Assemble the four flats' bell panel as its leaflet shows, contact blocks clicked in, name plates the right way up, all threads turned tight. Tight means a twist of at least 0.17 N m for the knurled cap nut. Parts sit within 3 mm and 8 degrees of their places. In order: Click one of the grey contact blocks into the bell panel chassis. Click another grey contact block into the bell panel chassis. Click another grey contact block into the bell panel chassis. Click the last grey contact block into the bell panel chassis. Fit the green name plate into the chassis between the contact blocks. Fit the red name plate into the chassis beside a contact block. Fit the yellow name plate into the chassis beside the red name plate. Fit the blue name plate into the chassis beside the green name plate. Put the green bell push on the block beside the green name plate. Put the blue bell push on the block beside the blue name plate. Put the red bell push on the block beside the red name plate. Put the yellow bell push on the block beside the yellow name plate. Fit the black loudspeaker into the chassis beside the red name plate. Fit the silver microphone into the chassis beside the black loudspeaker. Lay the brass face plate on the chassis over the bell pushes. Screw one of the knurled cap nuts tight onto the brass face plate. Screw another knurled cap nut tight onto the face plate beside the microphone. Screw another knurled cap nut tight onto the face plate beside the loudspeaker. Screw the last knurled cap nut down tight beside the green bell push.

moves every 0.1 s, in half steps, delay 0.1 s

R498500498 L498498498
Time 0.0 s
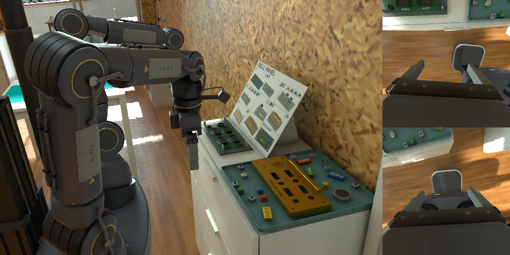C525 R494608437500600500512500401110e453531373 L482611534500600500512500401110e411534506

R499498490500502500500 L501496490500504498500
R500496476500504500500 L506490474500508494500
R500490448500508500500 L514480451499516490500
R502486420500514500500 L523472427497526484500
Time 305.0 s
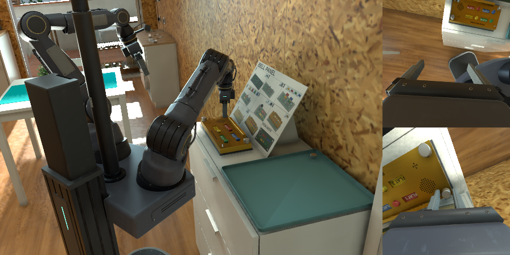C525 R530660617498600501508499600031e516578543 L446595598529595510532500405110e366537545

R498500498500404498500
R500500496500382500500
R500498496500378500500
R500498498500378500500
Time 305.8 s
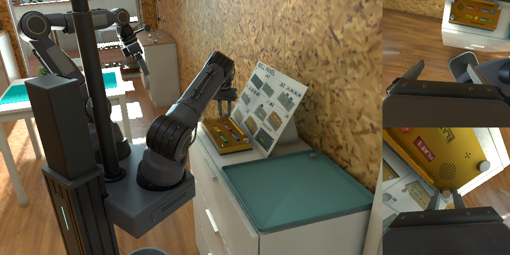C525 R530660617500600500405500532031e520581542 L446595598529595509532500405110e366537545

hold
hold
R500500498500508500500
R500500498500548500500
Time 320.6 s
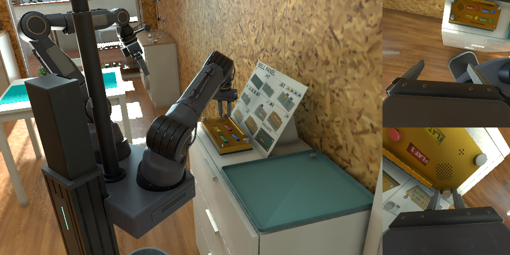C525 R530660617500600500409500542030e520581542 L446595598529595510532500405110e366537545

hold
R498498498
R500498498
R500498498500508500500
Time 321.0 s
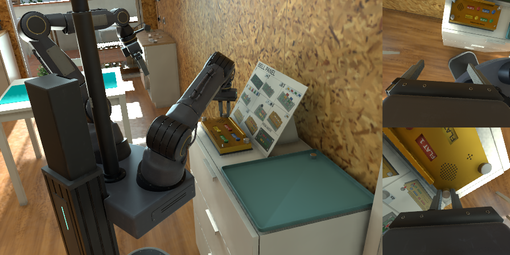C525 R530660617500600500405500530022e520581542 L446595598529595510532500405110e366537545

R500498498500546500500
R500498498502590500500
R500498498502616500500
R500498498500618500500
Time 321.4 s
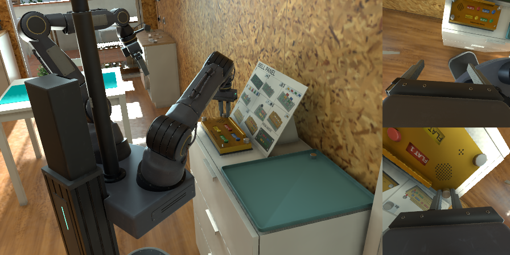C525 R530660617500600500419500558021e519581542 L446595598529595510532500405110e366537545

R500498498500620500500
R500498498500618500500e477490508
R500498498500620500500
R500498498500620500500
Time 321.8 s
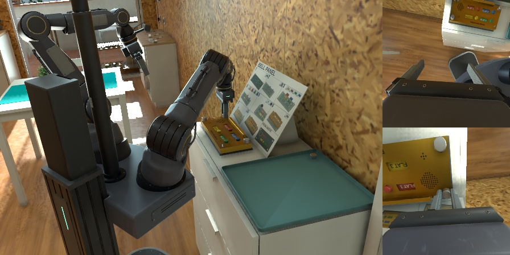C525 R530660617500600500489500599021e516579544 L446595598529595510532500405110e366537545

R500498498500618500500
R500498498500618500500
R500498498500618498500
R500498496500622500500
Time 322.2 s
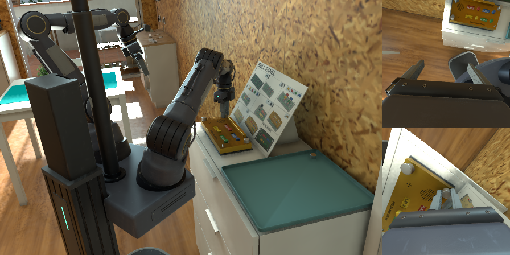C525 R530661617500600500567500575021e512577545 L446595598529595509532500405110e366537545

R500498496500618500500
R500500496500618500500
R500500498500620500500
R500500498500618500500
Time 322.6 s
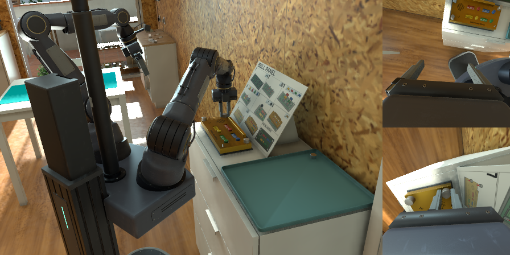C525 R530661617500600500600500498021e508576546 L446595598529595509532500405110e366537545

R500500498500618500500
R500500498500618500500
R500500498500620500500
R500500498500618500500
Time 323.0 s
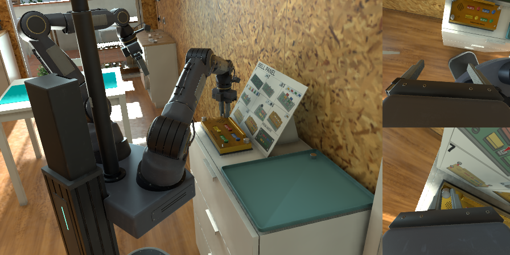C525 R530661617500600500565500424021e504576548 L446595598529595510532500405110e366537545

R500500498500620500500
R500500498500618500500
R500500498500620500500
R500500498500620500500
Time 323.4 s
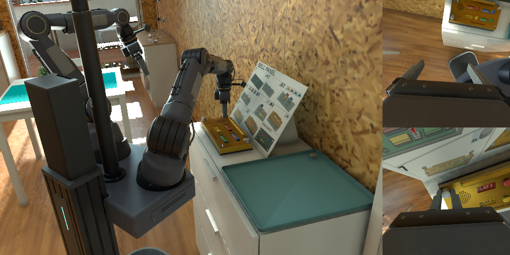C525 R530661617500600500486500401021e500577550 L446595598529595510532500405110e366537545

R500500498500618500500e473508510
R500500498500622498500
R500500498500620498500
R500500498500618500500
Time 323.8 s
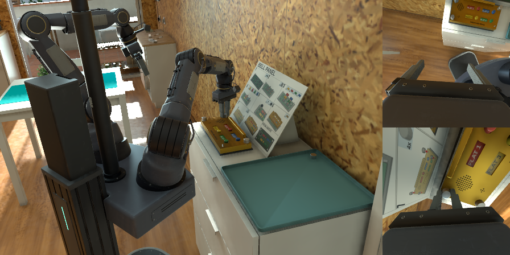C525 R530661617500600500416500445021e495578552 L446595598529595510532500405110e366537545

R500500498500620500500
R500500498500612500510
R500500498500570500509
R500498498500528498500
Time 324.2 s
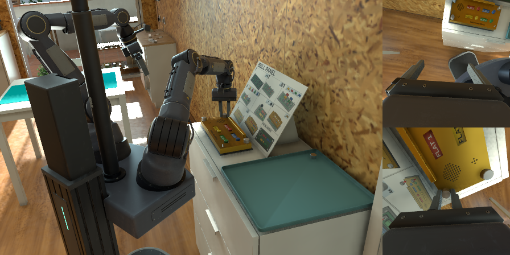C525 R530661617500600500403500525021e492579553 L446595598529595509532500405110e366537545

hold
hold
hold
hold
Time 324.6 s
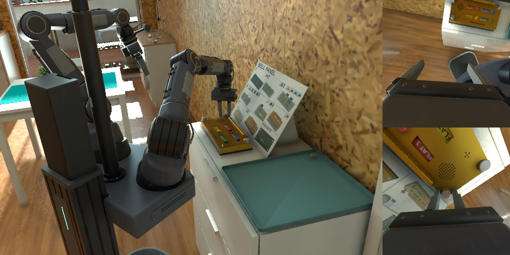C525 R530661617501600500407501536030e491579553 L446595598529595509532500405110e366537545

hold
R500498496500452500500
R500498496500406500500
R500498498500380502500
R500498498500382502500
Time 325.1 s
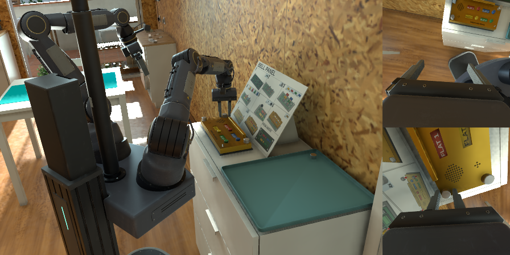C525 R530661617501600500400501495030e492578552 L446595598529595509532500405110e366537545

R502498498500382500500
R500498498500382500500
R498498498500382500500
R500498496500382500500
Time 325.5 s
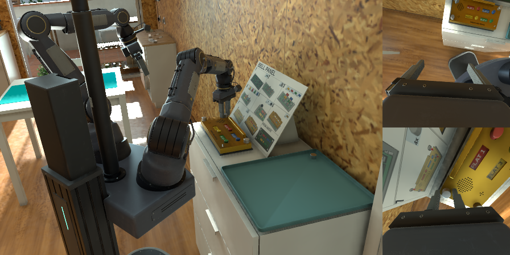C525 R530661617500600500438500422030e497577551 L446595598529595509532500405110e366537545

R500498496500382500500
R500498498500380500500
R500500498500382500500
R500500498500382500500
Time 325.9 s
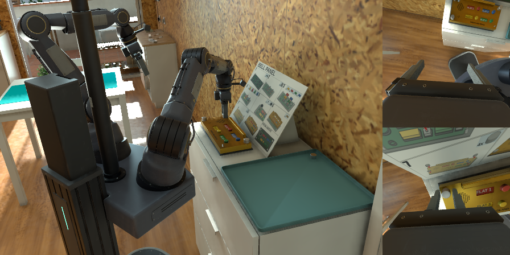C525 R530661617501600500517500401030e501576549 L446595598529595509532500405110e366537545

R500498498500380500500e514502495
R500498498500382500500
R498498498500380500500
R500498498500380500500
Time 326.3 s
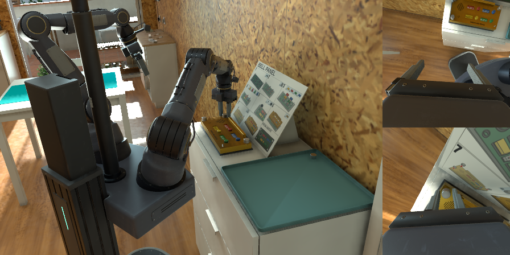C525 R530661617500600500585500448030e504576548 L446595598529595509532500405110e366537545

R500498496498382500500
R500498498498380500500
R500498498500380500500
R500500498500382500500
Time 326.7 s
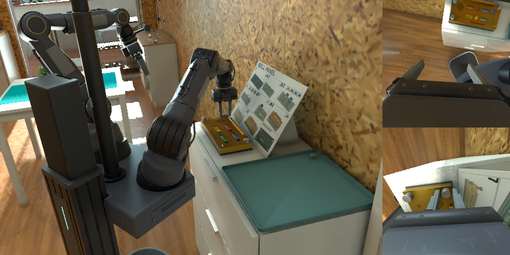C525 R530660617500600500596500529030e509577546 L446595598529595510532500405110e366537545

R500498496500382500500
R498498498500378500500
R500498498500382500500
R500500498500382500500
